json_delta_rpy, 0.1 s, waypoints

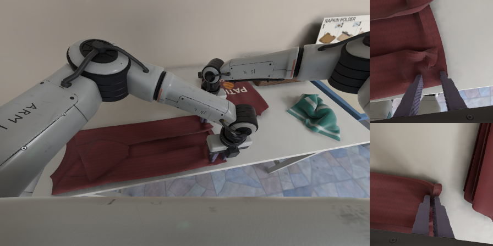R 508 -93 824, 0 0 -100, 17 -99 0, 8. L 317 -135 817, 0 0 -100, 17 -98 0, 38. Base. Head 0 55. Camera 142 0 1312, 58 0 -82, 0 -100 0

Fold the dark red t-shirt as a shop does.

{"right": {"position": {"x": 0.5, "y": 0.0, "z": 0.7}, "rotation": {"roll": 0.0, "pitch": -0.3, "yaw": -0.2}, "grip": 0.04}, "left": {"position": {"x": 0.0, "y": 0.4, "z": -4.0}, "rotation": {"roll": 0.1, "pitch": 0.1, "yaw": -0.2}, "grip": 0.25}, "base": {"forward": -0.2, "left": 0.0, "turn_left": 0.0}, "head": {"pan": -0.3, "tilt": -0.3}}
